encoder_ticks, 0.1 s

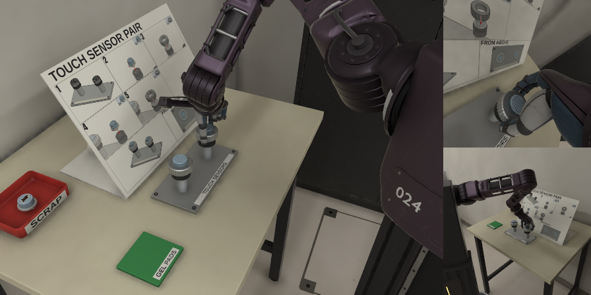R joints 53 117 -100 129 55 -80 157, 106 -506 82, 0 0 -100, -65 -76 0, 51, tips 13 7 105, 21 70 105, 6 71 105, -8 36 47, -18 35 43. Torso joints 671. Base. Camera 497 113 630, -44 -63 -63, -82 57 0
2651,3375,913,3512,2668,1143,3832,51,13,7,105,21,70,105,6,71,105,-8,36,47,-18,35,43,671,0,0,2048

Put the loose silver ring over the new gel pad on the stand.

2614,3414,883,3558,2516,1234,3740,65,13,2,105,20,78,105,6,79,105,-8,34,50,-18,33,46,672,0,0,2048
